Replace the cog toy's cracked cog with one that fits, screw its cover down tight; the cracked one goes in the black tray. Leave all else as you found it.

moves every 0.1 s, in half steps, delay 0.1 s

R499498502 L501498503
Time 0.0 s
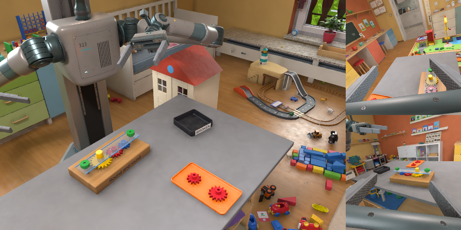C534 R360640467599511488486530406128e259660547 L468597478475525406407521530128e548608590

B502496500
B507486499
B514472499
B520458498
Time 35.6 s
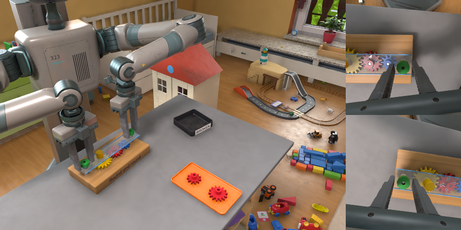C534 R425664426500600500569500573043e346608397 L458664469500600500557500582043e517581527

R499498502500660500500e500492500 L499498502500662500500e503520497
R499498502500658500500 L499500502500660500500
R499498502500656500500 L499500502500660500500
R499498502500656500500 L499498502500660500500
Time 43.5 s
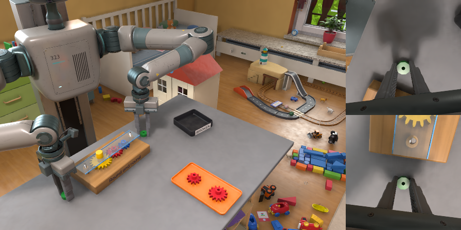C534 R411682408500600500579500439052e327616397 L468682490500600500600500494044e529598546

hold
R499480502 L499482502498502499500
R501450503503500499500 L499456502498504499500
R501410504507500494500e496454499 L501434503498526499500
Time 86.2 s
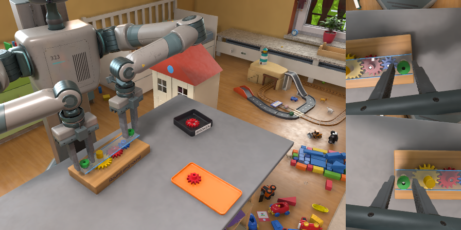C534 R425664426500600500554500584043e346609397 L458664469500600500538500592043e517580527

R499498502498386499500 L499498502500384500500
R499498502498432499500 L499500504500430500500
hold
hold
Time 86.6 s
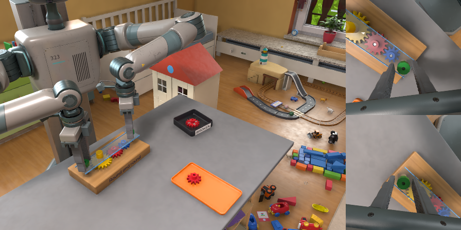C534 R425664426500600500501500600043e346609397 L457664469500600500482500598043e516578527

R499498502500496500500
hold
hold
hold
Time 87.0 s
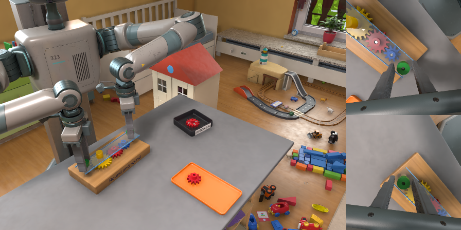C534 R425664426500600500496500600043e346609397 L457664469500600500478500597043e516578527

R499498502500500500460 L502498501500500500460
R499498502499500502460 L502498501500500500460
R499498502499500502465 L499498502500500500465
Le498496499
R499498502500508500500 L499498502500508500500
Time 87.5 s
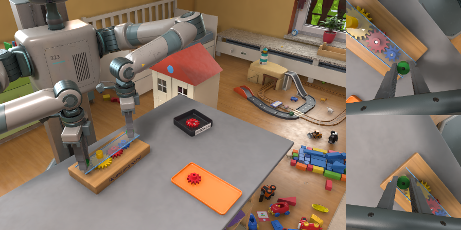C534 R425664426500600500496500600029e346609397 L457664469500600500478500597029e516578527

R499498502500548500500 L499498502500548500500
R499498502500594500500 L499498502500594500500
R499498502500634500500e502494501 L499498502500632500500e509526499
R499498502500652500500 L499498502500652500500
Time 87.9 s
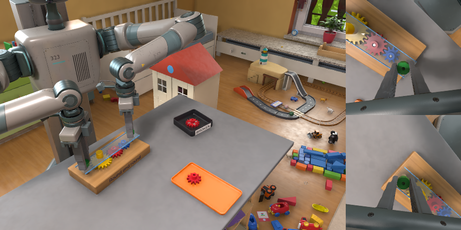C534 R425664426500600500522500597029e346609397 L457664469500600500504500600029e517580527

R499498502500660500500 L499498502500660500500
R499498502500662500500 L499498502500662500500e507528498
R499498502500664500500 L499498502500664500500
R499498502500664500500 L499498502500664500500
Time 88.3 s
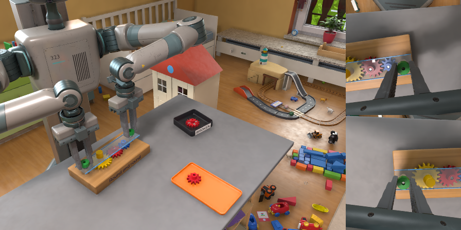C534 R425664426500600500581500559029e346608397 L458664469500600500569500573029e518583527

R499498502500666500500e502494501 L500498500500664500500e506524500
R499498502500666500500 L500498500500664500500
R499498502500666500500 L500498500500664500500
R499498502500664500500 L500498500500664500500e506524500
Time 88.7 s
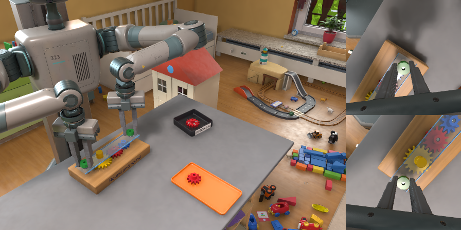C534 R425664426500600500597500477029e346607397 L458664469500600500600500496029e519586527

R499498502500664500500 L499498502500664500500
R499498502500664500500 L499498502500664500500
R499498502500664500500e500492500 L497498501500664500500e504520499
R499498502500664500500 L497498501500664500500
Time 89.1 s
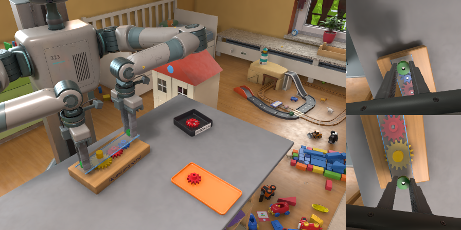C534 R425664426500600500546500411029e346606397 L458664469500600500563500422029e519590527

R499498502500664500500 L497498501500664500500
R499498502498666499500 L497498501500664500500
R499498502498666499500 L497498501500664500500e503518499
R499498502500664500500 L497498501500664500500
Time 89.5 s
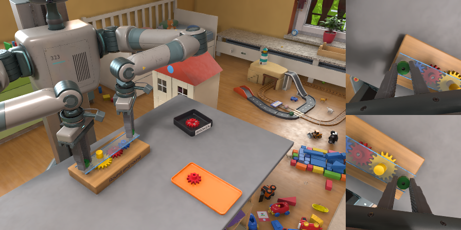C534 R425664426500600500463500407029e346605397 L458664469500600500482500402029e520593526

R499498502500664500500e502492501 L499498502500664500500
R499498502500664500500 L499498502500666500500
R499498502500664500500 L499498502500666500500
R499498502500664500500 L499498502500664500500e501514498
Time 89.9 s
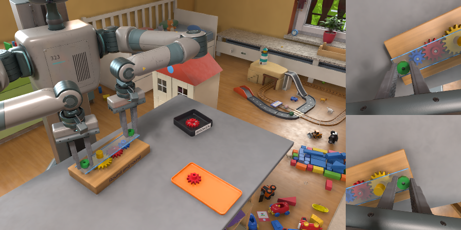C534 R425664426500600500406500467029e346604397 L458664469500600500414500449029e520595526

R499498502500664500500 L499498502500664500500
R499498502500658500500 L499498502500656500500
R499498502500618500500 L499498502500618500500
hold
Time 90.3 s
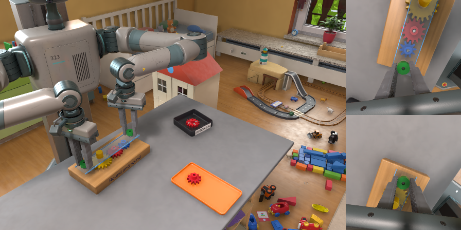C534 R425664426500600500413500549029e345603397 L458664469500600500405500531029e520598526

R499498502500532500500
hold
hold
hold
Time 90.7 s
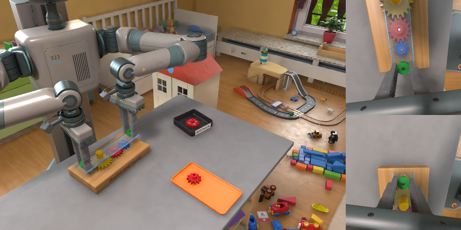C534 R425664426500600500432500573029e345603397 L458664469500600500419500558029e520599526

hold
R499498502500500500514 L499498502500500500514
hold
hold
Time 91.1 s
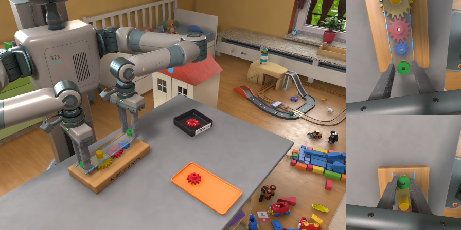C534 R425664426500600500432500573043e345603397 L458664469500600500419500558043e520599526

hold
R499498502500492500500 L499498502500492500500
R499498502500452500500 L499498502500454500500
R499498502500408500500e504500499 L499498502500408500500e499488502
R499498502500370500500 L499498502500370500500
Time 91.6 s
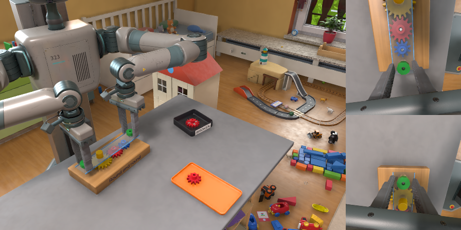C534 R425664426500600500420500560043e345604397 L458664469500600500410500543043e520598526

R499498504498350499500 L501498503498350499500
R499498504498342499500 L499498502498342499500
R499498502498338499500 L499498502500338500500
R499498502500338500500e504506499 L499498502500338500500e499484502
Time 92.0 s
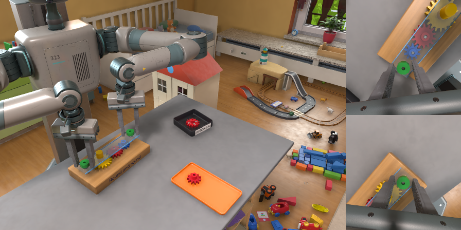C534 R425664426500600500400500496043e345604397 L458664469500600500403500476043e520596526

R499498502500338500500 L499498502500338500500
R501498503500338500500 L499498502500338500500
R499498502500338500500 L499498502500338500500
R499498502500338500500 L501500503500338500500e499486502
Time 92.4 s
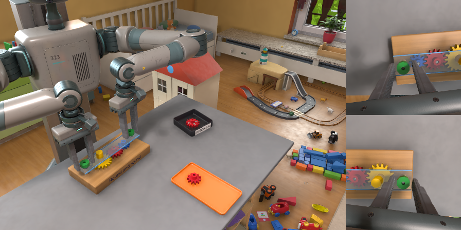C534 R425664426500600500437500423043e346605397 L457664469500600500453500411043e520594526

R499498502500338500500 L501498503500338500500
R499498502500338500500e504504499 L499498502500338500500
R499498502500338500500 L499498502500338500500
R499498502500338500500 L499500502500338500500
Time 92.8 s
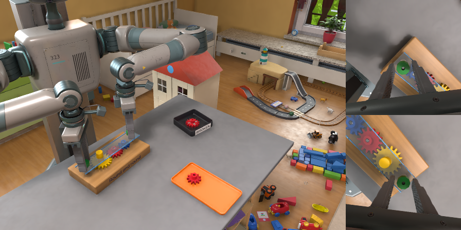C534 R425664426500600500516500401043e346606397 L458664469500600500535500406043e520591527

R499500502500338500500 L499500502500338500500e496482501
R499498502500338500500e503506499 L499498502500338500500
R499498502500338500500 L499498502500338500500
R499496502500338500500 L499496502500338500500
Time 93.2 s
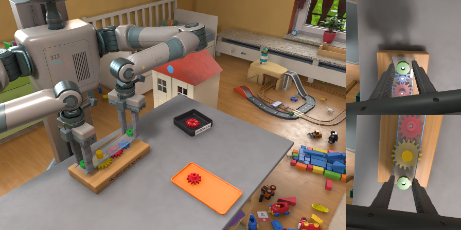C534 R425664426500600500590500456043e346607397 L458664469500600500597500475043e519587527

R499498502500338500500 L499498502500338500500e496482501
R499498502500338500500 L499498502499338502500
R499498502500338500500e502504501 L499498502499338502500e493476502
R499498502500338500500 L499498502500338500500
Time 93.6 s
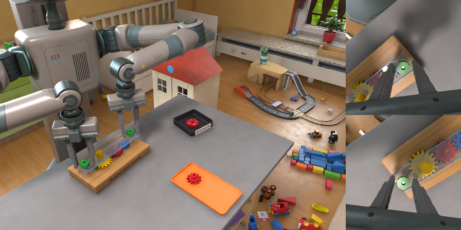C534 R425664426500600500596500528043e346608397 L458664469500600500589500546043e518585527

R501498503500338500500 L499498502500338500500
R499498502500338500500 L499498502500338500500
R499498502500346500500 L499498502500346500500e495476502
R499498502500384500500 L501498503500384500500
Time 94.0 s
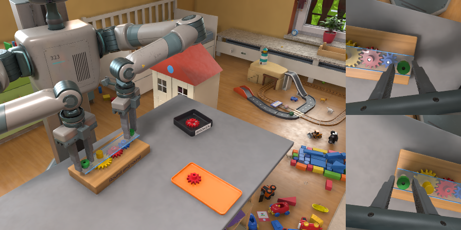C534 R425664426500600500534500594043e346609397 L458664469500600500514500599043e517580527

hold
hold
hold
hold
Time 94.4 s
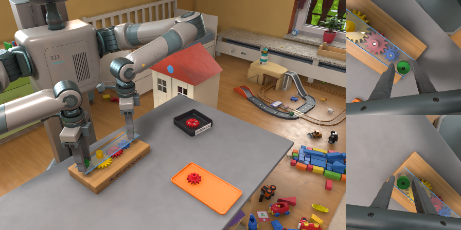C534 R425664426500600500504500600043e346609397 L458664469500600500484500599043e516578527

L499498502
R499498502500500500460 L499498502498500499460
R499498502500500500460 L499498502498500499460
R499498502500500500460 L499498502500500500462
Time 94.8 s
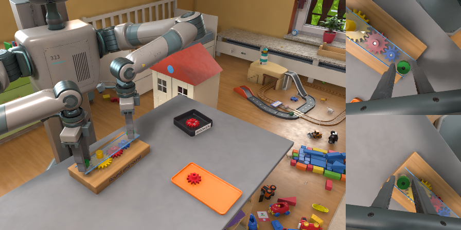C534 R425664426500600500504500600029e346609397 L458664469500600500484500599029e517578527

hold
R499498502498508499500 L499498502500508500500
R499498502498546499500e501492498 L499498502500546500500
R499498502500592500500 L499498502500592500500
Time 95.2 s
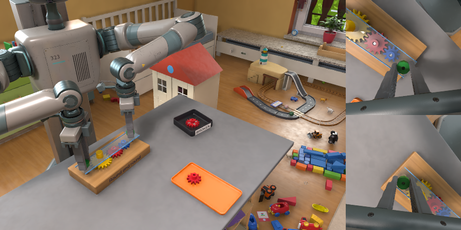C534 R425664426500600500506500600029e346609397 L458664469500600500486500599029e517578527

R499498502500630500500 L499498502500630500500e507526498
R499498502500650500500 L499498502500650500500
R499498502500658500500 L499498502500658500500
R499498502500662500500 L499498502500660500500e507526498
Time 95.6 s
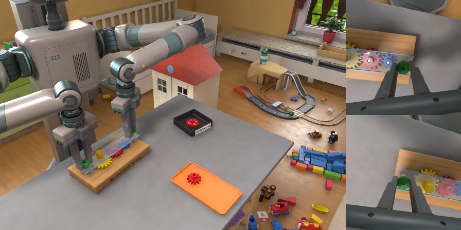C534 R425664426500600500564500577029e346608397 L458664469500600500547500588029e517581527

R499498502500662500500 L499498502500662500500
R499498502500662500500 L499498502500662500500
R499498502499662502500 L499498502500662500500e508526501
R499498502499662502500 L501498503500662500500
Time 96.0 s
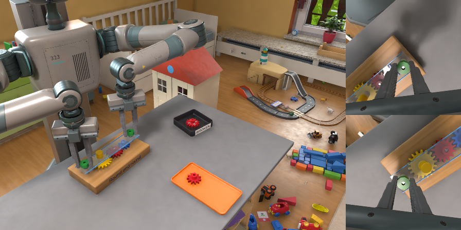C534 R425664426500600500600500503029e346608397 L458664469500600500597500523029e518585527

R499498502500662500500 L501498503500662500500
R499498502500662500500e502492501 L501498503500662500500e504522499
R499498502500662500500 L501498503500662500500
R497498501500662500500 L501498503500662500500
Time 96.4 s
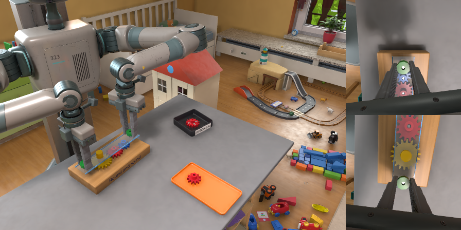C534 R425664426500600500569500428029e346607397 L458664469500600500582500443029e519589527

R497498501500662500500 L501498503500662500500e503518499
R497498501500662500500 L501498503500662500500
R497498501500662500500 L501498503500662500500
R499498502500662500500e502494501 L501498503500662500500e503520499
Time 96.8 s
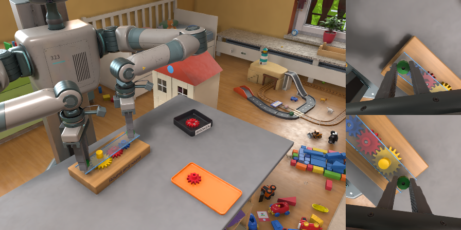C534 R425664426500600500481500402029e346606397 L458664469500600500501500400029e520592526

R499498502500662500500 L501498503500662500500
R499498502500662500500 L501498503500662500500
R499498502500662500500 L501498503500662500500e504518501
R499498504500662500500 L501498503500662500500
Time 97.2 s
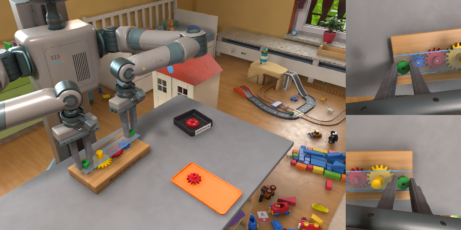C534 R425665426500600500414500449029e346605397 L458665469500600500426500433029e520595526

R499498504500662500500e500492500 L499498502500662500500
R499498504500664500500 L499498502500662500500
R499498504500664500500 L499498502500662500500e501514498
R499498502500656500500 L499498502500654500500
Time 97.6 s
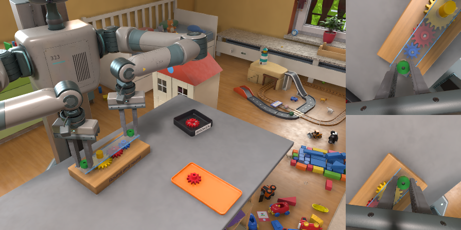C534 R425665426500600500405500531029e346604397 L458665469500600500401500511029e520598526

R499498502500614500500 L499498502500614500500
R499498502500568500500 L497498501500570500500
hold
hold
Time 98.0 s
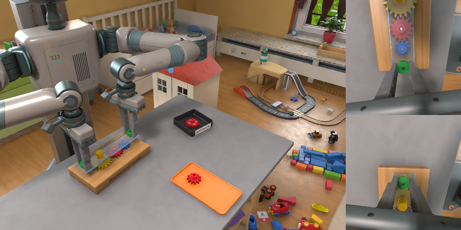C534 R425665426500600500431500572029e346603397 L458665469500600500418500557029e520599526

hold
hold
R499498502500502500514 L497498501500500500514
hold
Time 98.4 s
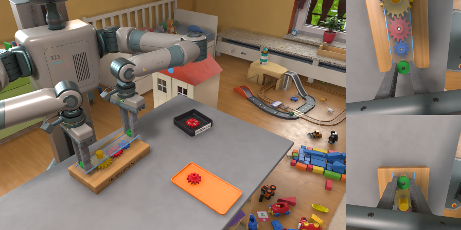C534 R425665426500600500432500573042e346603397 L458665469500600500419500558033e520599526

hold
hold
R501498503500492500500 L501498503500492500500
R501498503500452500500 L501498503500452500500
R499498502500406500500 L501498503500406500500
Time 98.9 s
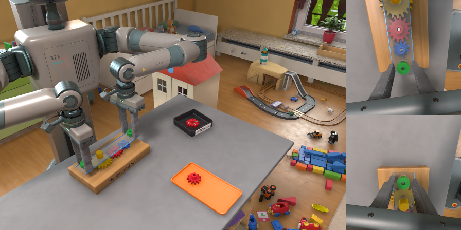C534 R425665426500600500431500572043e346603397 L458665469500600500418500557043e520599526

R499498502500368500500e502504501 L499498502500368500500e501488503
R499498502500350500500 L499498502500350500500
R499498502500342500500 L499498502498342499500
R499498502500340500500 L499500502498340499500
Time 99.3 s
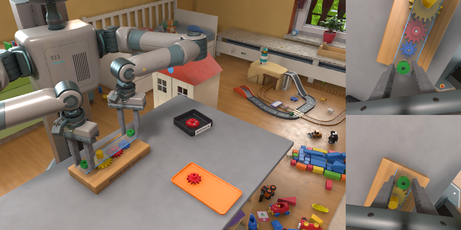C534 R425665426500600500401500516043e346604397 L458664469500600500400500496043e520597526

R499498502500338500500 L499500502500338500500e499484502
R499498502500338500500 L499498502500338500500
R499498502501338498500e502506501 L499498502500338500500
R499498502501338498500 L497498501500338500500
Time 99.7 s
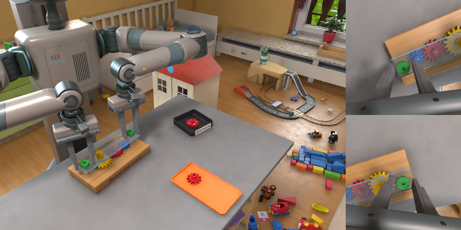C534 R425665426499600500422500437043e346605397 L458665469500600500437500423043e520594526

R499498502500338500500 L499498502500338500500
R499498502500338500500 L499498502500338500500e499486502
R499498502500338500500 L499498502500338500500
R499498502500338500500e503506499 L499498502500338500500
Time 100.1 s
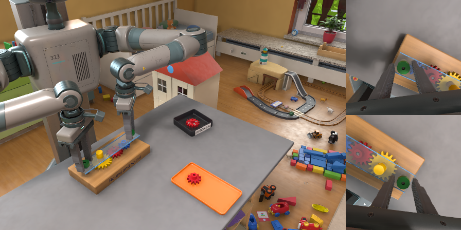C534 R425665426500600500485500401043e346606397 L458665469500600500505500400043e520593526

R499498502500338500500 L499498504500338500500
R499498502500336500500 L499498504500338500500e496478501
R499498502500336500500e503506499 L499498502500338500500
R499498502500338500500 L499498502500338500500
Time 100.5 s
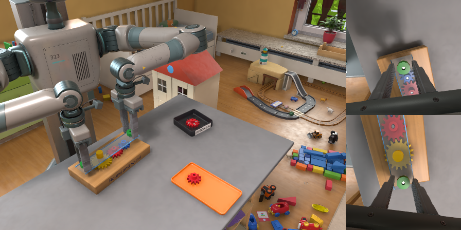C534 R425665426500600500564500423043e346607397 L458665469500600500578500438043e519589527

R499498502500338500500 L499498502500338500500
R499498502500338500500 L499498502500338500500
R499500502500338500500e502504501 L499498502500338500500e496480501
R499498502500338500500 L499498502500338500500
